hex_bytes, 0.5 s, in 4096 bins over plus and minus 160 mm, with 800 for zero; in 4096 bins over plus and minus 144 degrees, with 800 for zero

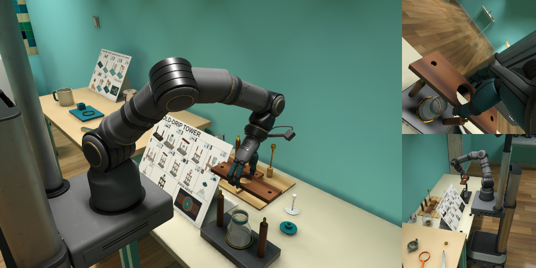R 112 454 649, -1 100 0, -73 -1 -68, 52, tips 12 5 105, 17 70 105, 3 70 105. Base. Camera 708, -1 44 90, 100 1 0

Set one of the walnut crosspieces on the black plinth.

7D4810A72801800807898800800800800800800800800800800800800
